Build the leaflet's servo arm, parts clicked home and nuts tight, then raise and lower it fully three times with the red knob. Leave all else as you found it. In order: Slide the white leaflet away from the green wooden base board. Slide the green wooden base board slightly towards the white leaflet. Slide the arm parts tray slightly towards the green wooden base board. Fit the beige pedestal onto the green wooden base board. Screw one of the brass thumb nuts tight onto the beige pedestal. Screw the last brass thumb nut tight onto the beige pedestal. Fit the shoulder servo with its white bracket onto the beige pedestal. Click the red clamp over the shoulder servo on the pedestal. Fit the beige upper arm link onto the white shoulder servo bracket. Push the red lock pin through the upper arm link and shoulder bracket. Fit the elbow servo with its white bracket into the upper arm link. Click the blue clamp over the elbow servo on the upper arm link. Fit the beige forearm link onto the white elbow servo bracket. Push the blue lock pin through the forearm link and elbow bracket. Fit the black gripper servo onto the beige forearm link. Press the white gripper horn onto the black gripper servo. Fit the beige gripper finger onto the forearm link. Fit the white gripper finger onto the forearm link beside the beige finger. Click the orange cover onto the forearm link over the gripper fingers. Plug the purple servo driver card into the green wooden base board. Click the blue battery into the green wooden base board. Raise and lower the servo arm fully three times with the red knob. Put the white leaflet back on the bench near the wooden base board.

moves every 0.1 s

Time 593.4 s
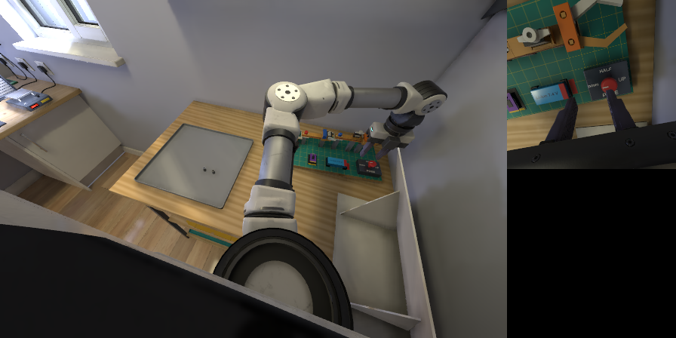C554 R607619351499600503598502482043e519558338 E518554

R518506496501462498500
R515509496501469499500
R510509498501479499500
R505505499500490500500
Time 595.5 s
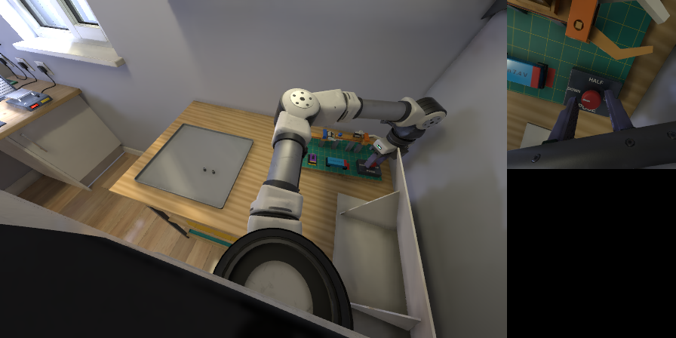C554 R614628350499600503596500529039e526561337 E518554

hold
R500500500500500500495
hold
R500500500500500500495
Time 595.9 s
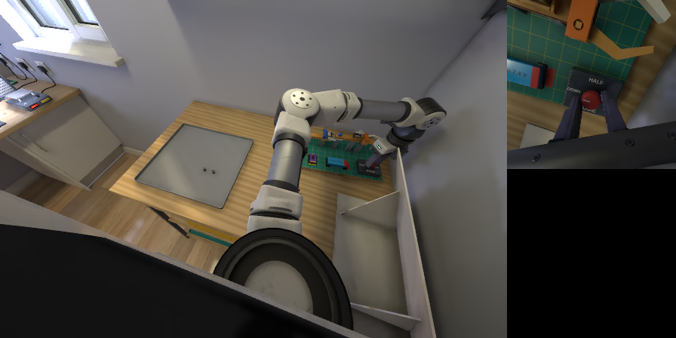C554 R614628350499600503596500529029e526561337 E518554

hold
hold
R500500500500509500500
R499500500500524500495
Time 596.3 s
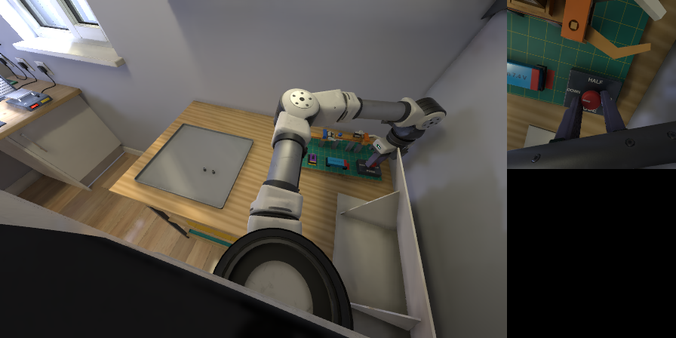C554 R614628350499600503598500521028e526561337 E518554

R499500500500540500500
R499500500500552500500
R499500500500558500500
R499500500500561500500
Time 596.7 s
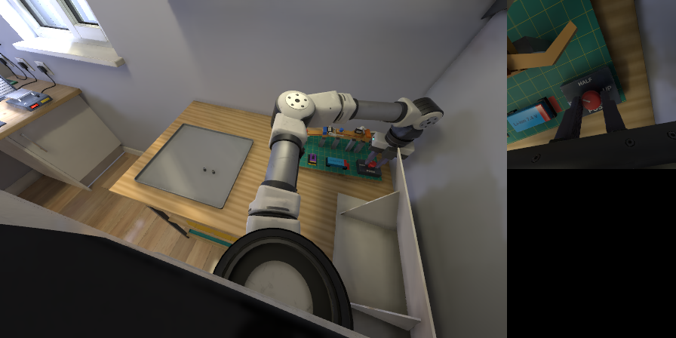C554 R614628350502600503587500450027e524563338 E518554

R499500500500562500500
R499500500500562500500
R499500500499562500500
R499500500499562500500
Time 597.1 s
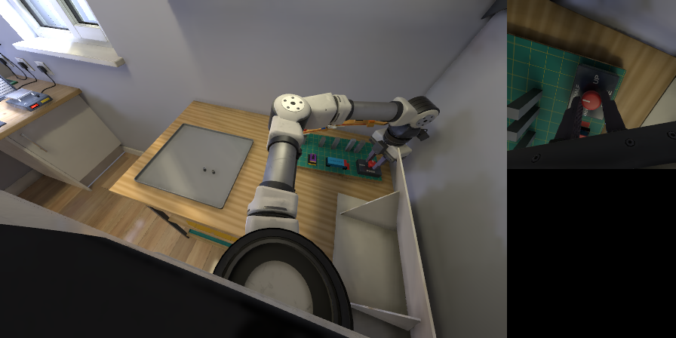C554 R614628350504600500517499402027e522565338 E518554

R499500500499562500500
R500500500500561500500
R500500500500561500500
R500500500500562500500
